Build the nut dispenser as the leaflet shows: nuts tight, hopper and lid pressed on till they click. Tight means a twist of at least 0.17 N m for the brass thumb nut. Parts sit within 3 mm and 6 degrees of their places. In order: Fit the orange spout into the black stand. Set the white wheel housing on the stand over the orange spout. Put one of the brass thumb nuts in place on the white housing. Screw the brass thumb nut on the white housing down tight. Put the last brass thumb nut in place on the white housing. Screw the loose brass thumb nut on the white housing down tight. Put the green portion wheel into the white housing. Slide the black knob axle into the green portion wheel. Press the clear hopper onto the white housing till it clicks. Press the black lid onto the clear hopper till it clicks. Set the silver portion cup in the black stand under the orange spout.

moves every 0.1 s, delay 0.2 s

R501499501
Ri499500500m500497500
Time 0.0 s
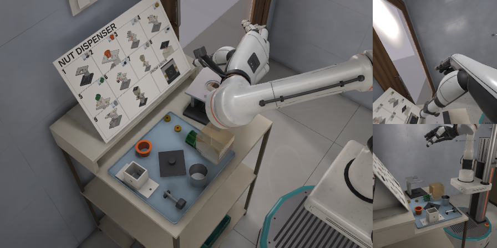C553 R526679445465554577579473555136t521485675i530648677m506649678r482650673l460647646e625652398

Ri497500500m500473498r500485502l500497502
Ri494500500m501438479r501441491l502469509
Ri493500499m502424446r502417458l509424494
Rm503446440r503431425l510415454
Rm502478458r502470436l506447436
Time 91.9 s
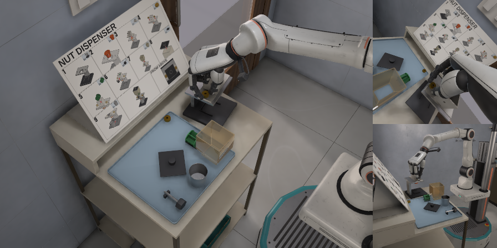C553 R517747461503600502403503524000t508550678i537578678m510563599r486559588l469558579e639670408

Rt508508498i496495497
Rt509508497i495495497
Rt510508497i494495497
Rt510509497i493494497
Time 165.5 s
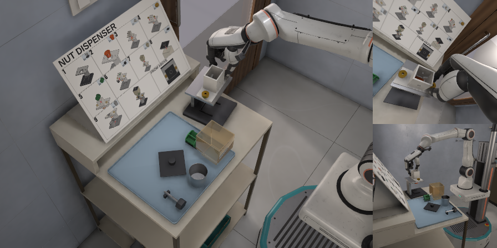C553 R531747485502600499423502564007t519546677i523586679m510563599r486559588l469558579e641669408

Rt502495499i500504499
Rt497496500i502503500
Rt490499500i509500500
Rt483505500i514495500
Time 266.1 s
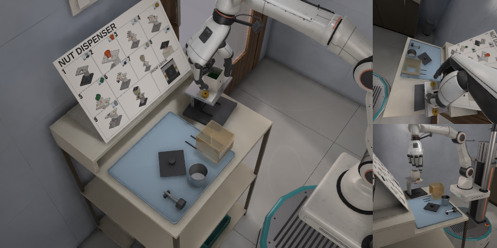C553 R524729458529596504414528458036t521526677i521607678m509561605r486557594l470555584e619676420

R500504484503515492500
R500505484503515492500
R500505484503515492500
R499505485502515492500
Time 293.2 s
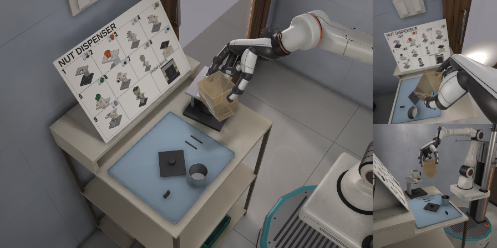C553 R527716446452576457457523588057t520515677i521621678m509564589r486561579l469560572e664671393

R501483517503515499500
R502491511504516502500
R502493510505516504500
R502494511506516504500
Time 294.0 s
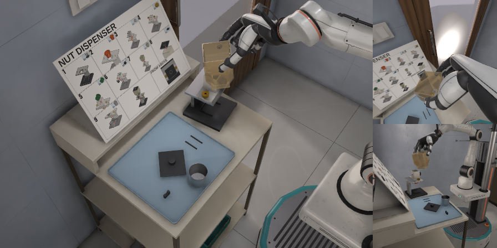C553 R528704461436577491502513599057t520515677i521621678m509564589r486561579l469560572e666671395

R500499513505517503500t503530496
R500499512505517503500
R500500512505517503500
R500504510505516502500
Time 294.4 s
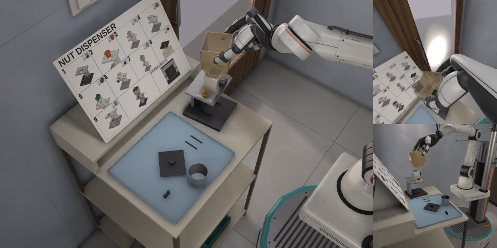C553 R528703468433573514526505596057t521515677i521621678m509564589r486561579l469560572e665671398

R499512504504512502500
R499517500502507501500
R500516500
R501511500
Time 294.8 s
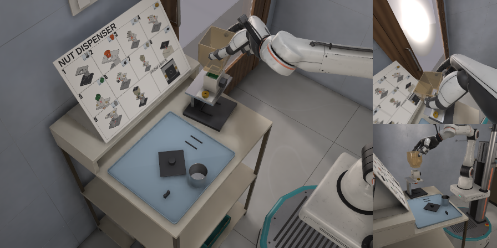C553 R527706472435568533546500589057t521515677i521621678m509564589r486561579l469560572e658670401

hold
hold
hold
hold
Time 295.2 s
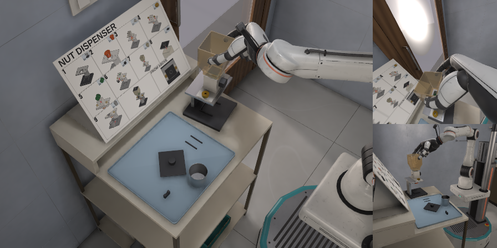C553 R527709472435568534546500589057t521515677i521621678m509564589r486561579l469560572e658670401

hold
R500500500500501499500
R497500500501501497500
R495499499502501496500
R494499498502501496500
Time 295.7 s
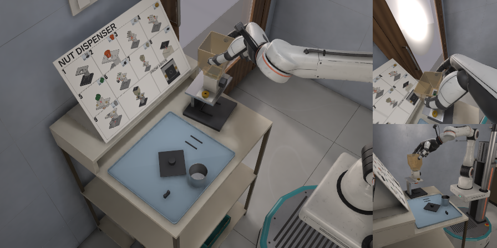C553 R527709472437570535547499588057t521515677i521621678m509564589r486561579l469560572e656669402

R494500498501501496500
R495500498501500496500
R495500498502500496500
R496501499502501497500
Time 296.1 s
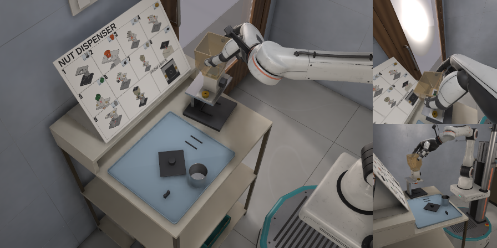C553 R525710471442572537548494588057t521515677i521621678m509564589r486561579l469560572e652669403

R497504499501500498500
R500503500
R504501501
R507500502
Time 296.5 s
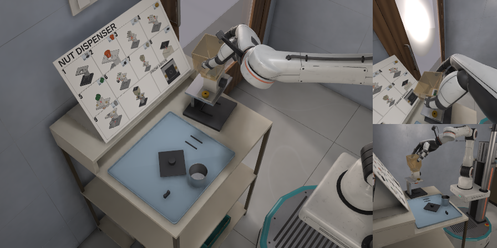C553 R523711471445574539548490587057t521515677i521621678m509564589r486561579l469560572e648669403

R507500502499500502500
R507501502498500504500
R507502502498500506500
R508502501498500506500
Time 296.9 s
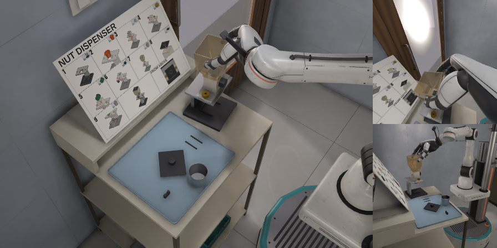C553 R525712472442573537548493588057t521515677i521621678m509564589r486561579l469560572e652669403

R507501502499500506500
R506503502499501506500
R504504500
R501504500
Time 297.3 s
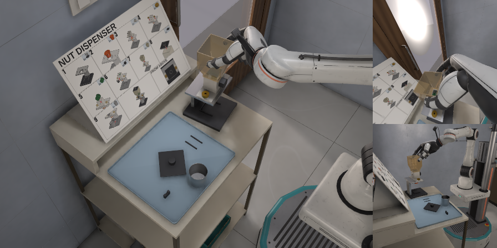C553 R527713472436568536548499587057t521515677i521621678m509564589r486561579l469560572e657669402

R500504500
R500506500
R500508500499500500500
R500509500
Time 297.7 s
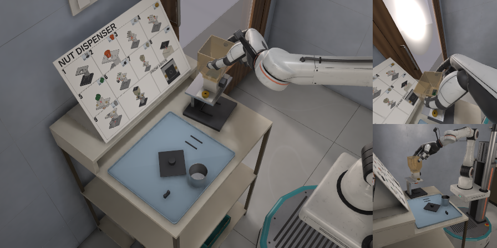C553 R527714472435567537549499587057t522515677i522621678m509564589r486561579l469560572e657669402

R500511500
R499513500
R499515501
R499517501
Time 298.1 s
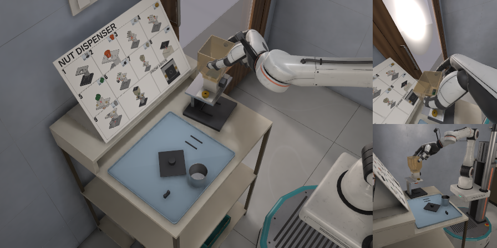C553 R528715472435566537548499587056t525515677i523622678m509564589r486561579l469560572e658669402

R499518501
R500500501500500500500
R499499501498500499500
hold
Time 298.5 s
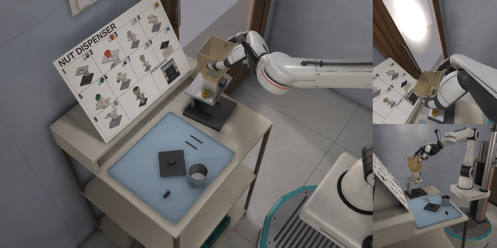C553 R528715472434566537548499588057t526514677i525621678m509564589r486561579l469560572e658669402

hold
R500503501
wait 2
R500500500498500499500
R500497500
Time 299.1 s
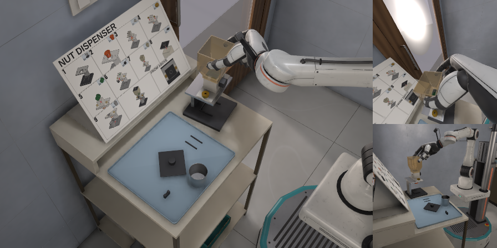C553 R527714472435567537548499588057t523514677i522621678m509564589r486561579l469560572e658669402

R500496501499500500500t502530496
hold
hold
R501498500t503522498i502479499
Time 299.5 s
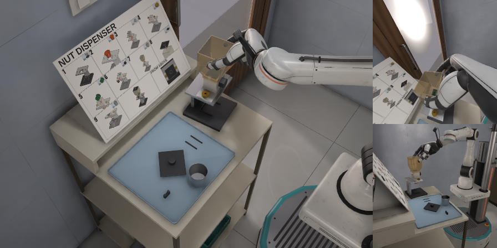C553 R527714472436568536549499587057t521514676i521621678m509564589r486561579l469560572e657669402

Rt501506500i501494500
Rt500499500i500501500
Rt500499500i500501500
Rt500498500i500501500
Ri500502500
Rt501492500i501506500m500499503r500499502l500499502
Rt501491500i501509500m500499508r500498506l500498505
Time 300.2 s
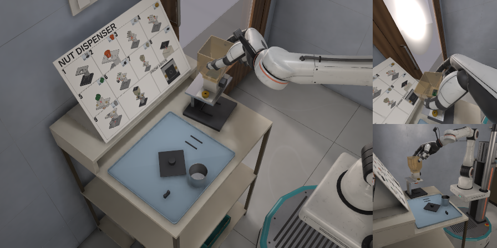C553 R527714472436568536549500587061t521511677i521624678m509564589r486561579l469560572e657669402

Ri500505500m500499508r500498505l501496506
Rt500498500i499500500m500500509r500498508l501498507
R502497499m500500508r500500505
R507489496i500499500m500499507r500501505l500501504
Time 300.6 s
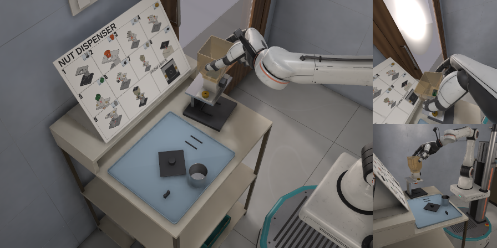C553 R527714472436568536548500587073t522503677i522631678m509563597r486559585l469556577e657669402

R512480494r500500503l501500502
R515477493r500500503l501500502
R513479493r500499502l501500502
R507488496r500499502l500499502
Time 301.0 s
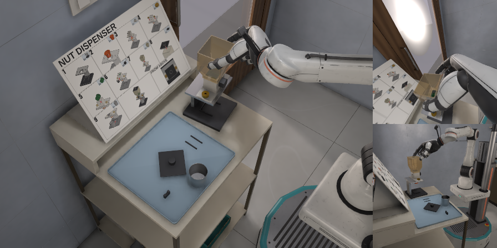C553 R530708470436568536548500588071t521503677i521630678m509562605r486558591l470556582e662670401

hold
hold
hold
hold
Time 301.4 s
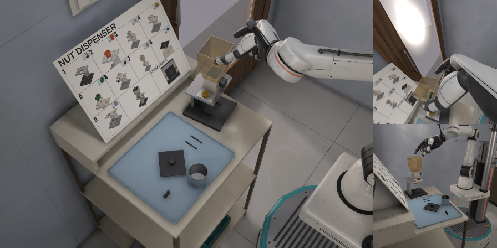C553 R533704469436568536548500587071t521503677i521630678m509562605r486557594l469555585e663670401

R500499499t500501500i500499500
R497495491500499500500t500506500i500494500
R493491482500497500500t500512500i500488500
R489489477500491500500t500512500i500488500
R487491476500485500500t500511500i500488500
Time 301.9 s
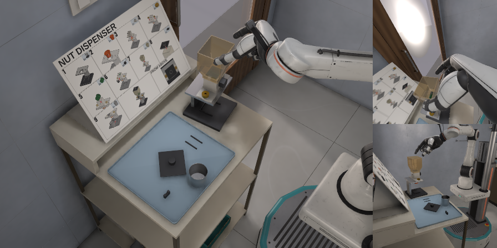C553 R532702466435568535548500588066t522507677i521626678m509562605r486557594l469555585e663670402

R485497478500482501500t500510500i500488500
R483503479499481501500t500510500i500488500
R481507479499480501500t500509500i500495500
R480509480500480501500t500498500
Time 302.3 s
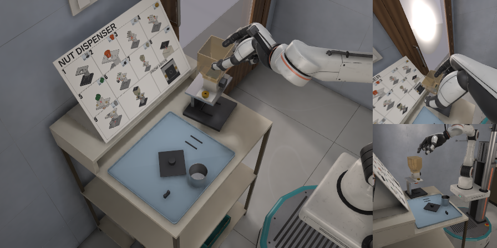C553 R526700456430568523531500595046t522520677i521611678m509562605r486557594l469555585e666671402

R480511481500481501500t500504499i501492499m500500499r500500499l501500499
R481512482500481501500t500501500i500497500m500500501r500499500l501500500
R482515483500481501500t500505500m500500501
R483517484499481500500t500509499i500493499m500500499r500500499l500501499
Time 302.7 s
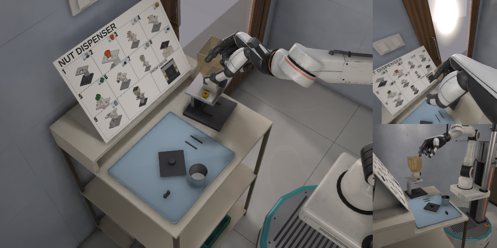C553 R516705444427568499499500600034t522526676i522602678m509561605r486557593l470555584e669671401

R483519485499481500500t500501500i499500500m500501500r500501500l500501500
R484520486500482501500t500499500i500502500
R485520488500483501500r500500501l500500501
R486519489500484501500
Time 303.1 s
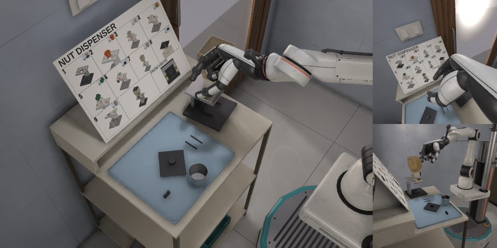C553 R508713435431569478471501596028t522532676i522600678m509562605r486557593l470556584e666671399

R488518491500486501500
R489518492500487501500
R489517493500487501500
R490518495500488501500
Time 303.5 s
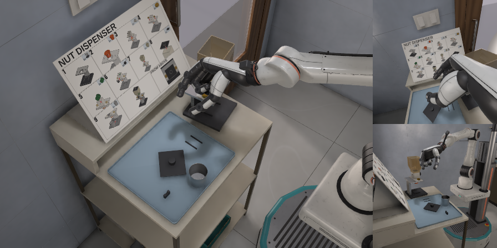C553 R503721429437569464451502587032t522529676i522603678m509562605r486557594l470556585e662670400

R493518497500489501500
R494519498499489500500
R495521499499488500500
R495525499500486501500
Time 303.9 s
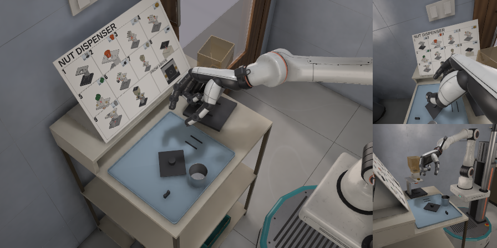C553 R498729425445568452435501576032t522529676i522603678m509562605r486557594l470556585e654669401

R494523497500488501500
R491516493499494501500
R492509490
R497504493500500500500
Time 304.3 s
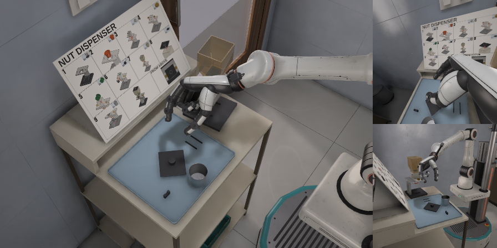C553 R496740422456568441421502561032t522529676i522603678m509562605r486557594l470556585e643669405

R500501499
hold
hold
hold
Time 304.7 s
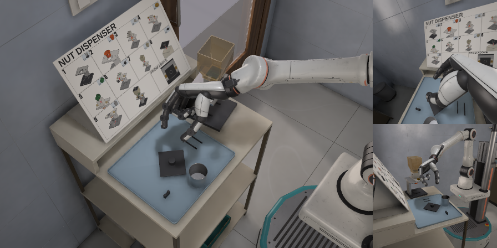C553 R494742420456568441421502561032t522529676i522603678m509562605r486557594l470556585e642669405

hold
R501502500
R501508500e501509500
R501516500e501518500
R501521500e501522500
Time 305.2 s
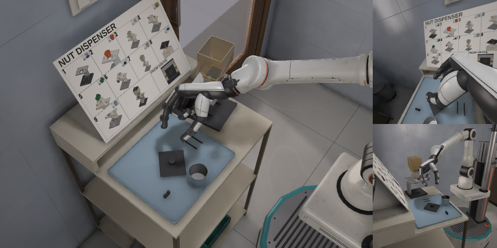C553 R494743420456568441421502561032t522529676i522603678m509562605r486557594l470556585e642671405

R501525500e499521500
R501525500e499521500
R501521500e500521500
R501520501e501521500
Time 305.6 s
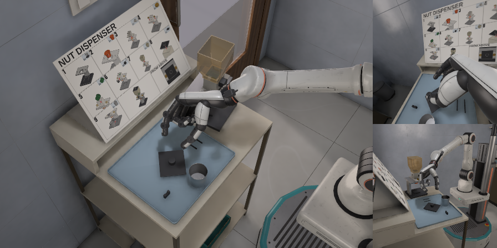C553 R494754420456568441421502561032t522529676i522603678m509562605r486557594l470556585e641680406

R501520501e500521500
R501520500e501521500
R501520500e501521500
R501519500e501520500
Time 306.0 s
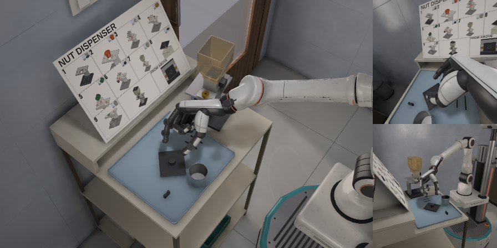C553 R494764420456568441421502561032t522529676i522603678m509562605r486557594l470556585e641690406

R501517501e501520500
R501511501e503519499
R501504500e502511499
hold
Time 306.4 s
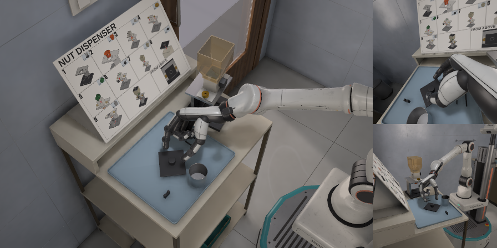C553 R494771420456568441421502561032t522529676i522603678m509562605r486557594l470556585e642698405

hold
hold
hold
R499507499t500502500i500499500
R497513498501499500500t500505500i500496500
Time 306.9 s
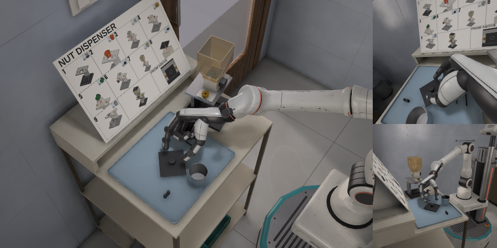C553 R494771420456568441421502561032t522529676i522603678m509562605r486557594l470556585e642699405

R497513496
R497510496t499504500i499496500
R498508496t499503500i499496500
R499505497t500503500i500496500
